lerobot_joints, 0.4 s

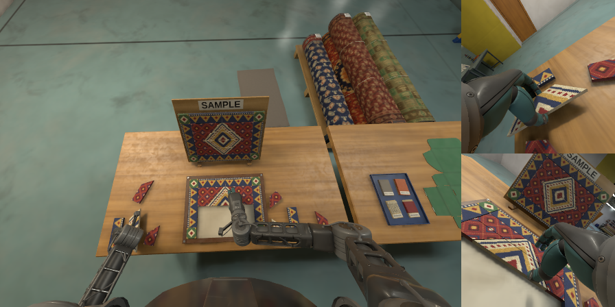R joints 18 29 -93 107 -31 -75 94, 282 -7 861, 16 4 -99, 98 12 17, 56, tips 14 11 125, 23 82 126, 6 82 126, -10 40 66. L joints -52 28 6 115 -13 -76 116, 139 484 844, 0 0 -100, 10 -99 0, 45, tips 15 -17 124, 23 -76 125, 7 -76 125, -10 -41 59. Torso joints 550. Base. Head 0 69. Camera 216 0 1688, 36 0 -93, 0 -100 0
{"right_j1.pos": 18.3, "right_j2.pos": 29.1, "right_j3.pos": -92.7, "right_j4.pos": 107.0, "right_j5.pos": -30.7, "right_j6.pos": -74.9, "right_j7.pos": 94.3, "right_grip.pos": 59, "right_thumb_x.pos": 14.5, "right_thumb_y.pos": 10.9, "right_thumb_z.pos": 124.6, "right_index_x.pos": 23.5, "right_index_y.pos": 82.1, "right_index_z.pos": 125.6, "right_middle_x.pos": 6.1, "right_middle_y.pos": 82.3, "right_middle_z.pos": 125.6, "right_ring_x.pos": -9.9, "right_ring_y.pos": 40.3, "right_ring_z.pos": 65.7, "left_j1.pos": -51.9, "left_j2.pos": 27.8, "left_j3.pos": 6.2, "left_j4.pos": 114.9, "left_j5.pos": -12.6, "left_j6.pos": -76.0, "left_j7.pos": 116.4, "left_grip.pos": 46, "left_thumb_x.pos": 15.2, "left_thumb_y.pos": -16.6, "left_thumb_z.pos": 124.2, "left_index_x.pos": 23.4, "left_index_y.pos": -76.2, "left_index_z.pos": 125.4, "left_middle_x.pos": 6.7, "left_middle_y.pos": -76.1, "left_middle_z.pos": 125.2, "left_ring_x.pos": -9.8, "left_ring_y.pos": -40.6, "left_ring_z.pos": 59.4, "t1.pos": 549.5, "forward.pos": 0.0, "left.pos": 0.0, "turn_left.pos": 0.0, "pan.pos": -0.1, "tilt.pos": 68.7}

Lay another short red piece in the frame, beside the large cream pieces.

{"right_j1.pos": 22.4, "right_j2.pos": 41.9, "right_j3.pos": -94.4, "right_j4.pos": 113.7, "right_j5.pos": -26.3, "right_j6.pos": -63.7, "right_j7.pos": 91.0, "right_grip.pos": 58, "right_thumb_x.pos": 15.5, "right_thumb_y.pos": 11.9, "right_thumb_z.pos": 124.6, "right_index_x.pos": 23.4, "right_index_y.pos": 82.7, "right_index_z.pos": 125.6, "right_middle_x.pos": 6.0, "right_middle_y.pos": 82.9, "right_middle_z.pos": 125.6, "right_ring_x.pos": -9.9, "right_ring_y.pos": 40.3, "right_ring_z.pos": 65.8, "left_j1.pos": -54.4, "left_j2.pos": 28.9, "left_j3.pos": 3.2, "left_j4.pos": 120.5, "left_j5.pos": -16.0, "left_j6.pos": -76.7, "left_j7.pos": 114.9, "left_grip.pos": 31, "left_thumb_x.pos": 16.1, "left_thumb_y.pos": -31.4, "left_thumb_z.pos": 121.6, "left_index_x.pos": 22.7, "left_index_y.pos": -68.8, "left_index_z.pos": 124.4, "left_middle_x.pos": 6.5, "left_middle_y.pos": -67.9, "left_middle_z.pos": 123.3, "left_ring_x.pos": -9.8, "left_ring_y.pos": -41.6, "left_ring_z.pos": 56.4, "t1.pos": 549.4, "forward.pos": 0.0, "left.pos": 0.0, "turn_left.pos": 0.0, "pan.pos": -0.1, "tilt.pos": 68.7}
